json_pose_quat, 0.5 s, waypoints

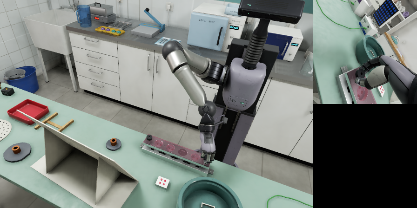R 471 -55 78, 0 0 -100, 90 44 0, 20, tips 13 21 105, 20 54 106, 5 52 105, -9 37 47. Base. Camera 1072 -44 765, -74 -30 -61, -42 91 5
{"arm": {"position": [0.471, -0.055, 0.078], "rotation": [0.000, 0.531, 0.847, -0.003], "gripper": 0.020, "thumb": [0.013, 0.021, 0.105], "index": [0.020, 0.054, 0.106], "middle": [0.005, 0.052, 0.105], "ring": [-0.009, 0.037, 0.047]}, "base": [0.000, 0.000, 0.000]}

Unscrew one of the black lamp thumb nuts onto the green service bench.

{"arm": {"position": [0.471, -0.053, 0.077], "rotation": [-0.002, 0.917, 0.398, 0.001], "gripper": 0.035, "thumb": [0.013, 0.016, 0.105], "index": [0.021, 0.063, 0.106], "middle": [0.005, 0.064, 0.105], "ring": [-0.009, 0.036, 0.051]}}
